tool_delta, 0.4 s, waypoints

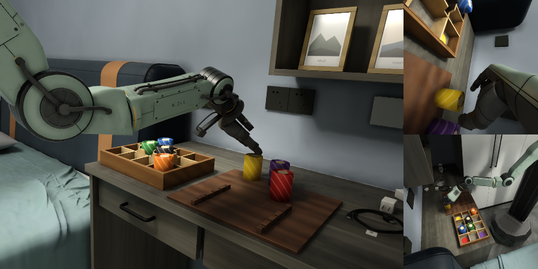R 153 203 830, 72 68 16, -23 1 97, 44, tips 20 13 149, 19 99 150, 8 53 89, -14 48 80. Camera 311, 1 21 98, 100 -6 0

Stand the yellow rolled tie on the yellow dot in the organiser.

R493500507500500500500t500501500i500500500m500500500r500500499
